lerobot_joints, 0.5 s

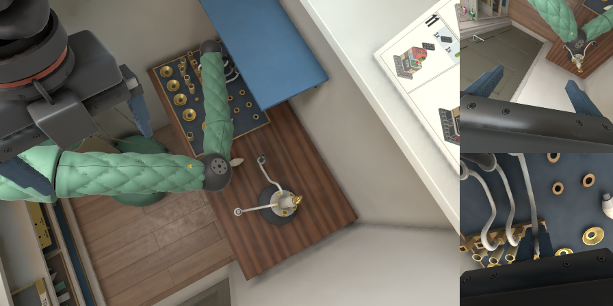R joints 68 7 -99 93 64 -79 -109, 625 223 148, 4 2 -100, 34 -94 0, 10. L joints 124 1 -72 91 126 -88 43, 464 -315 933, -6 -28 -96, 83 51 -20, 110. Torso joints 922. Base. Camera 601 -400 1215, 5 24 -97, 99 -11 2
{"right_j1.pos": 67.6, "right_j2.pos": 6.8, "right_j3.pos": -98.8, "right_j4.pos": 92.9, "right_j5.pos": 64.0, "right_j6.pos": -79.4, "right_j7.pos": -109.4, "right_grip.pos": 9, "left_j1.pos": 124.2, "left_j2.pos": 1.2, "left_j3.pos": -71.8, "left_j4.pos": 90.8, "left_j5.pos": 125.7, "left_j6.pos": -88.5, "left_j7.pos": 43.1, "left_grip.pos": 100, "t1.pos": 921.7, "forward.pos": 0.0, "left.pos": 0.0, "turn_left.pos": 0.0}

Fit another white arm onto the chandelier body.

{"right_j1.pos": 69.1, "right_j2.pos": 18.1, "right_j3.pos": -96.1, "right_j4.pos": 106.0, "right_j5.pos": 64.8, "right_j6.pos": -83.8, "right_j7.pos": -93.6, "right_grip.pos": 0, "left_j1.pos": 124.2, "left_j2.pos": 1.1, "left_j3.pos": -71.7, "left_j4.pos": 90.7, "left_j5.pos": 125.7, "left_j6.pos": -88.6, "left_j7.pos": 43.0, "left_grip.pos": 100, "t1.pos": 920.4, "forward.pos": 0.0, "left.pos": 0.0, "turn_left.pos": 0.0}
